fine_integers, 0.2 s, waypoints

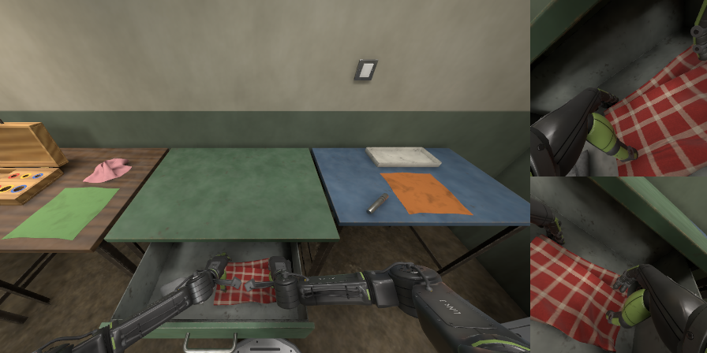R 369 -29 676, 2 8 -100, 100 0 2, 43, tips 15 15 125, 24 73 125, 6 74 125, -10 40 66, -22 39 59. L 388 157 640, 2 -9 -100, -100 0 -2, 96, tips 17 9 123, 21 -105 125, 4 -106 125, -12 -107 122, -28 -102 104. Base. Head 0 41. Camera 105 1 1411, 75 0 -66, 0 -100 0
36933,-2877,67632,-21904,-21833,-1094,4341,1503,1493,12457,2386,7259,12540,601,7408,12516,-951,4013,6551,-2166,3950,5936,38791,15734,64024,21785,-21905,1173,9600,1715,935,12273,2097,-10460,12460,412,-10645,12511,-1247,-10671,12161,-2776,-10203,10351,0,0,0,-2,7152

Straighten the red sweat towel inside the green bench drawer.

36932,-2841,67570,-21898,-21827,-1084,4108,1501,1674,12407,2336,6922,12491,601,7035,12466,-956,4001,6510,-2146,3917,5892,38404,16800,63820,21801,-21952,1206,9600,1576,833,12279,2094,-10570,12450,411,-10714,12531,-1262,-10735,12108,-2811,-10399,10240,-13,3,5,3,7153
